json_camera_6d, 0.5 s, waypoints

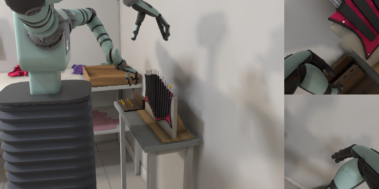R 24 -180 916, 0 96 30, 99 -4 14, 81, tips 13 -10 103, 18 89 104, 3 90 105. L -53 -62 1688, 8 94 33, -94 18 -29, 10, tips 12 -23 104, 13 -56 106, 5 -37 62. Base. Camera 581, 0 -96 -29
{"right": {"position": [0.024, -0.180, 0.916], "rotation": [-0.145, -0.293, 0.945, 0.989, -0.043, 0.138], "gripper": 0.081, "thumb": [0.013, -0.010, 0.103], "index": [0.018, 0.089, 0.104], "middle": [0.003, 0.090, 0.105]}, "left": {"position": [-0.053, -0.062, 1.688], "rotation": [0.337, 0.286, -0.897, -0.938, 0.184, -0.294], "gripper": 0.010, "thumb": [0.012, -0.023, 0.104], "index": [0.013, -0.056, 0.106], "middle": [0.005, -0.037, 0.062]}, "base": [0.000, 0.000, 0.000]}

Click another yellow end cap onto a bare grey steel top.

{"right": {"position": [0.024, -0.180, 0.916], "rotation": [-0.144, -0.292, 0.945, 0.990, -0.042, 0.138], "gripper": 0.081, "thumb": [0.013, -0.010, 0.103], "index": [0.018, 0.089, 0.104], "middle": [0.003, 0.090, 0.105]}, "left": {"position": [-0.056, 0.059, 1.733], "rotation": [0.336, 0.278, -0.900, -0.938, 0.186, -0.293], "gripper": 0.011, "thumb": [0.013, -0.023, 0.105], "index": [0.012, -0.056, 0.105], "middle": [0.005, -0.036, 0.062]}, "base": [0.000, 0.000, 0.000]}
